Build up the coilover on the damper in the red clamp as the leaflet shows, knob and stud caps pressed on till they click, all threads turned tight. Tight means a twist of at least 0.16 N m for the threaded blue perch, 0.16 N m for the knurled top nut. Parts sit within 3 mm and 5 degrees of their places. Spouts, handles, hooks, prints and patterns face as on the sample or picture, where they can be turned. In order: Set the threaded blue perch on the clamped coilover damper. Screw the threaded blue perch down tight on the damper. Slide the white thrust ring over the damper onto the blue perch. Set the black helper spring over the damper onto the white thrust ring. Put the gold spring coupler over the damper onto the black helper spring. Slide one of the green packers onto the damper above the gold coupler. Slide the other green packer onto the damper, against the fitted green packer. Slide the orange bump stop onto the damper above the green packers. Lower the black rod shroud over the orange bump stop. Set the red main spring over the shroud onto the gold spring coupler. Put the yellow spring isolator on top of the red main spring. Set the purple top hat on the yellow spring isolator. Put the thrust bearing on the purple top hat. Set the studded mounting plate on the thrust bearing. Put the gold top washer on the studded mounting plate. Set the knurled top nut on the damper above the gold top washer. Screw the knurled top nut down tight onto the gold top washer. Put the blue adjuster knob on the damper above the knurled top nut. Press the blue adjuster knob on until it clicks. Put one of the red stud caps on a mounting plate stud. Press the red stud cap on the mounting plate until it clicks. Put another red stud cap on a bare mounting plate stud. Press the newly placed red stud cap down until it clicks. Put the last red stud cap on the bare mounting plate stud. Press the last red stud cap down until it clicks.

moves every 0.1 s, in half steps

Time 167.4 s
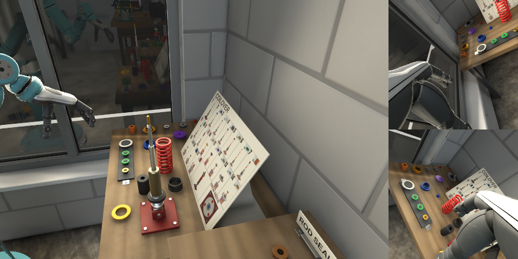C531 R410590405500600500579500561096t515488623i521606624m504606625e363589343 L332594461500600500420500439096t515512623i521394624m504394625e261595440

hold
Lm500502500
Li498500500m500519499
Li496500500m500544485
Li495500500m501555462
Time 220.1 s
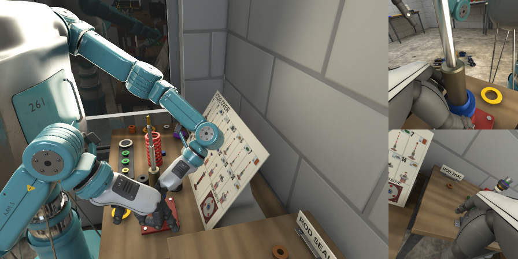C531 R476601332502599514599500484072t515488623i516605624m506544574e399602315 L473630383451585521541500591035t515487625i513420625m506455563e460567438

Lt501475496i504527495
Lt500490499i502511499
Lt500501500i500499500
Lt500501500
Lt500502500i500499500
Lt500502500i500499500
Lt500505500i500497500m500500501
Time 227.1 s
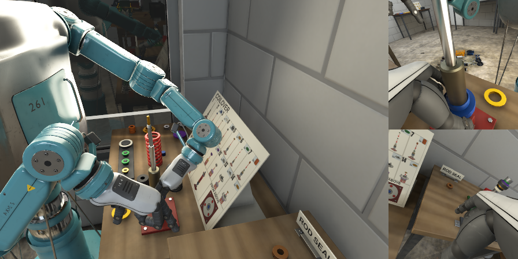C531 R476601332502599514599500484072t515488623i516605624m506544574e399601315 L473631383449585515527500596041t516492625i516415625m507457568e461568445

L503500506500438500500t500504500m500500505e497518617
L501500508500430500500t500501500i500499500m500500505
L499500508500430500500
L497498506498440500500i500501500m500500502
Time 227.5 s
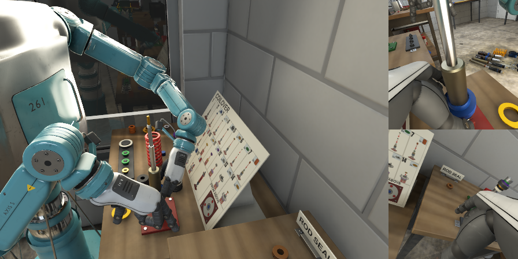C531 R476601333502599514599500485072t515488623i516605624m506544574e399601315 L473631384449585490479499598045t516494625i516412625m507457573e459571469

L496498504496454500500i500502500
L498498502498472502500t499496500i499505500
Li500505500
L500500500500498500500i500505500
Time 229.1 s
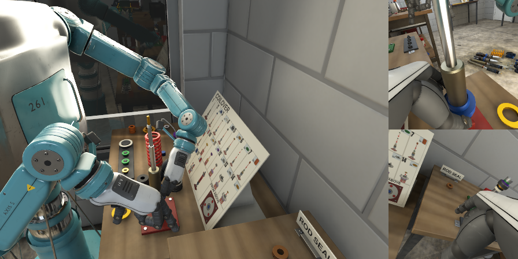C531 R476601332502599514599500484072t515488623i516605624m506544574e399601315 L473630383447585496493500600034t515487625i514421625m507457568e460572465

L501502494500570500500t501475495i504526494m500500498
L500500496500560500500t500489499i501511499m500500499
L500500496502548498500t499500500i499500500m500500501
L500500498502528498500t500501500i499499500m500500502
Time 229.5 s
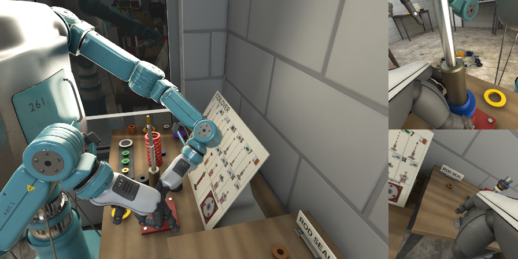C531 R476601332502599514599500484072t515488623i516605624m506544574e399601315 L473630383450585519536501593035t516488625i514419625m507457566e461568442

Lt500502500i500499500
L502502504500490500500t500502500i501498500
L502502504500472500500t499504500i500496500e509508565
L501500506500452500500t499505500i500494500m500500503
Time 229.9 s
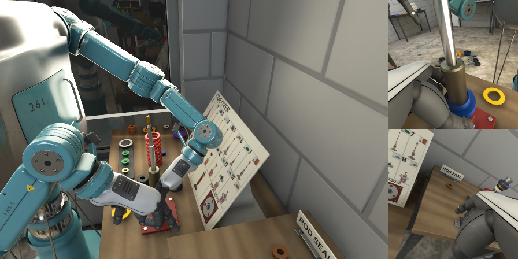C531 R476601332502599514599500484072t515488623i516605624m506544574e399601315 L473631383450585517532500595040t516491625i514416625m507457568e461568445

L501500506500438500500t500503500i501496500m500500505
L499500508500430500500t500501500i501498500m500500505
L499498508500428500500
L499498506498438502500
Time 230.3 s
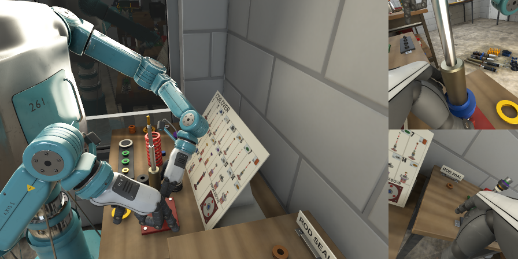C531 R476601332502599514599500485072t515488623i516605624m506544574e399601315 L473631384448585493484499599045t515494625i515412625m507457573e459571469

L496498504496454502500i500502500m500500501e487496560
L498498500498472500500t500496500i500505500
L500498500i500505500
Li500505500
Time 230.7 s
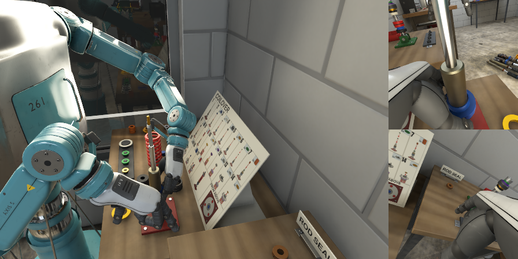C531 R476601332502599514599500484072t515488623i516605624m506544574e398601315 L473630384451585480462500593040t515491625i515416625m507457574e458570478

Lt500497500i500505500
Lt500497500i500501500
Lt500497500
Lt500494500i500508500
Lt501483498i502520497m500500497
Lt502473495i503530494
Lt502472495m500500497
L500500500500512500500t502470494i503531493m500500497
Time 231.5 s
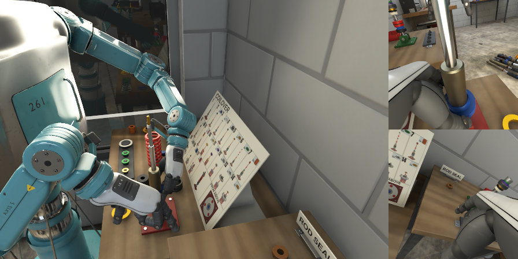C531 R476601332502599514599500484072t515488623i516605624m506544574e399601315 L473630384451585480462500593034t515487625i515420625m507457571e458570478

L502500498500530500500t502471494m500500497
L502502496500548500500m500500497
L501502494502562500500
L501502494502568500500m500500497
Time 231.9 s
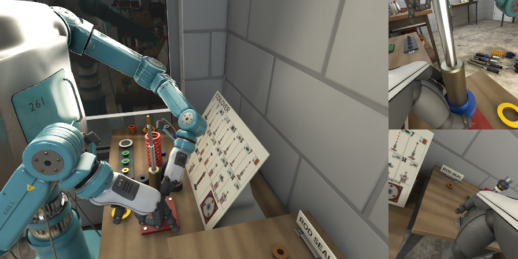C531 R476601332502599514599500484072t515488623i516605624m506544574e399601315 L473630383447585496493500600034t516487625i515420625m507457568e460571465

L499502494500570500500
L499500494500560500500m500500497
L500500496500548500500
L500500498502528500500
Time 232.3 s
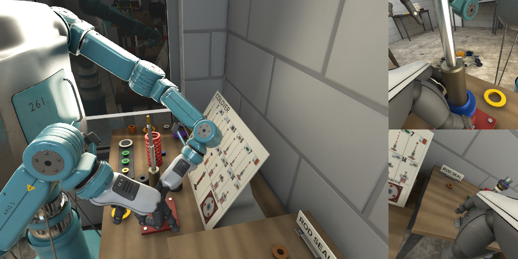C531 R476601332502599514599500484072t515488623i516605624m506544574e399601315 L473630383450585518536501593034t516487625i515420625m507457564e461567441

Lm500499499
hold
L500500502500500498500
hold
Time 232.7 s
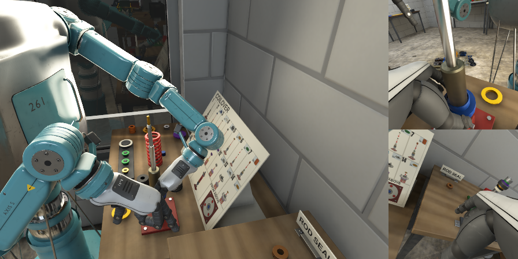C531 R476601332502599514599500484072t515488623i516605624m506544574e399601315 L473630383451585521540500592034t516487625i515420625m507456563e460566438

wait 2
Lt501482497i502519497
Lt500497500i500503500
Lt500501500i500499500
Lt500501500i500499500
Lt500502500i500499500
Lt500503500i500499500
Lt500507500i500494500m500501503
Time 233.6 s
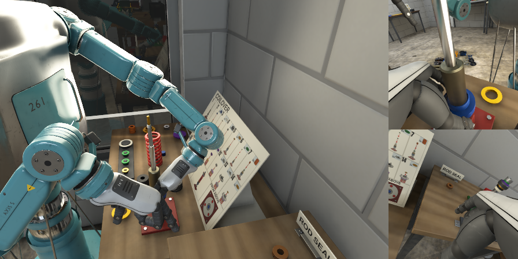C531 R476601332502599514599500484072t515488623i516605624m506544574e399601315 L473630383452585521540500592040t515491625i515416625m507456563e460566439

Lt500505500i500494500m500500506
Lt500502500i500497500m500500506
Lm500500506
L500500500500494500500i500501500m500500505
